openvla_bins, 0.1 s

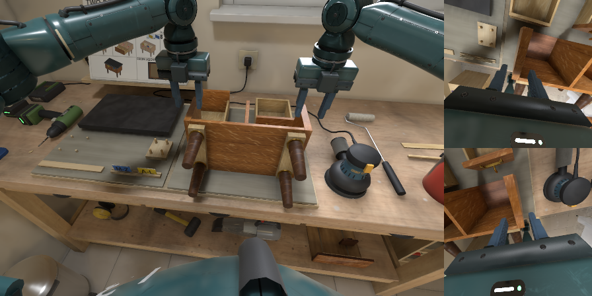R 214 -88 504, 0 71 71, 99 9 -9, 44. L -85 -117 531, 0 71 71, 99 9 -9, 44. Base. Head 8 45. Camera 540, 0 -71 -71

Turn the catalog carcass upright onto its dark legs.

128 135 136 128 128 128 103 128 135 135 128 128 128 103 128 128 128 128 128
